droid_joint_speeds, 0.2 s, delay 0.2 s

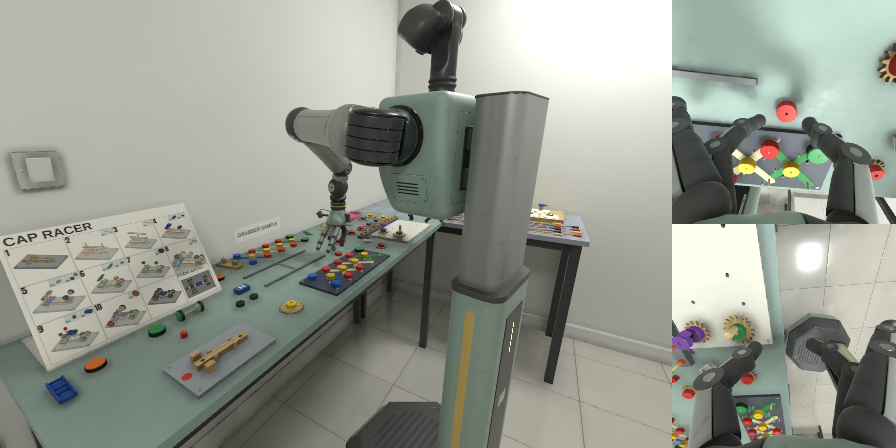R joints 114 90 -121 125 -84 -4 -67, 348 -445 112, 1 0 -100, -98 -20 -1, 51, tips 0 -35 145, 23 100 131, 0 33 147, -23 102 129. L joints 99 -10 -124 80 -58 15 -77, 493 -78 44, -1 3 -100, 21 -98 -3, 42, tips 0 31 145, 23 -102 129, 0 -29 147, -23 -101 131. Torso joints 744. Base. Camera -343 751 460, 69 -67 -27, -70 -71 -1

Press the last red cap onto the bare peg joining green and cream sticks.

[0.00, 0.00, 0.00, 0.00, 0.00, 0.00, 0.00, 0.59, 0.000, 0.000, 0.000, 0.000, 0.000, 0.000, 0.000, 0.000, 0.000, 0.000, 0.000, 0.000, -0.19, 0.02, 0.08, -0.11, -0.10, -0.15, -0.12, 0.67, 0.000, 0.000, 0.000, 0.000, 0.000, 0.000, 0.000, 0.000, 0.000, 0.000, 0.000, 0.000, -0.001, 0.000, 0.000, 0.00]
